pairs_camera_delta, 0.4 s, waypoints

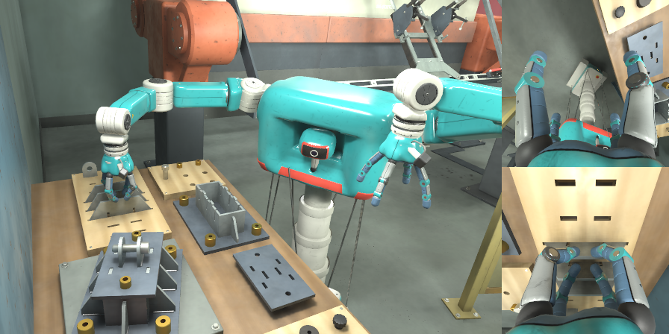R -360 76 1079, -7 90 43, -95 -19 25, 26, tips 0 -20 123, 20 0 123, 0 20 123, -20 0 123. L 296 47 825, -7 90 42, -68 27 -68, 126, tips 0 73 123, 73 0 123, 0 -73 123, -73 0 123. Base. Camera 616, 7 -90 -43

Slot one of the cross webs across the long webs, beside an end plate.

R: position x=-1 y=+13 z=+6 grip=+1 thumb thumb_x=+0 thumb_y=+0 thumb_z=-1 index index_x=+0 index_y=+0 index_z=+0 middle middle_x=+0 middle_y=+0 middle_z=+0 ring ring_x=+0 ring_y=+0 ring_z=+0 | L: position x=+0 y=+0 z=+0 | base forward=+0 left=+0 turn_left=+0.0
